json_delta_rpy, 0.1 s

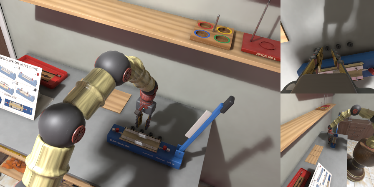R 693 -53 65, 0 0 -100, -9 -100 0, 33. Base. Camera -122 -318 1081, 69 26 -68, 43 -90 9

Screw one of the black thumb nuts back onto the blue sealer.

{"arm": {"position": {"x": -0.8, "y": 0.0, "z": -4.7}}}
